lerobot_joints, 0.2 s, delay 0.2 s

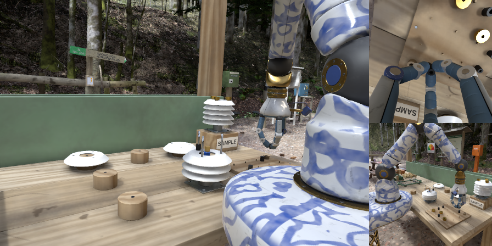R joints 24 32 -18 109 15 41 -137, 406 -279 75, 1 -1 -100, 8 100 -1, 7, tips 0 -10 146, 10 5 145, -10 6 146. Torso joints 521. Camera -109 438 266, 80 -57 -16, -58 -82 4
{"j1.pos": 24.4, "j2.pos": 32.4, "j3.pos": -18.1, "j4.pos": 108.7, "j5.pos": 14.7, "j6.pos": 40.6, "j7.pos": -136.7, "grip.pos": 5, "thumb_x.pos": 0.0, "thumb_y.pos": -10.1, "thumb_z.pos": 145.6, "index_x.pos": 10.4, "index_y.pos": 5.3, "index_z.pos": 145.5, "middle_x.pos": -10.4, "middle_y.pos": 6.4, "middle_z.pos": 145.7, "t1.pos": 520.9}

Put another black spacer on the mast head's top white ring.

{"j1.pos": 10.4, "j2.pos": 21.3, "j3.pos": -22.6, "j4.pos": 119.2, "j5.pos": 11.9, "j6.pos": 41.6, "j7.pos": -119.2, "grip.pos": 0, "thumb_x.pos": 0.0, "thumb_y.pos": 0.8, "thumb_z.pos": 139.5, "index_x.pos": -4.7, "index_y.pos": -2.5, "index_z.pos": 136.3, "middle_x.pos": 4.8, "middle_y.pos": -2.4, "middle_z.pos": 135.7, "t1.pos": 520.5}
